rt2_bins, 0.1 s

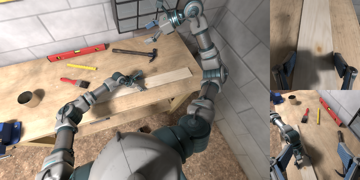R 501 -291 1248, 40 70 -59, 87 -49 0, 96. L 424 -263 899, -10 -73 -68, -99 14 0, 83. Base. Head -25 64. Camera 57 -32 1680, 40 -18 -90, -42 -91 0

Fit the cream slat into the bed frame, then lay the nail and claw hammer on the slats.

0 128 128 128 128 128 128 0 128 128 135 128 128 128 61 128 128 128 128 128
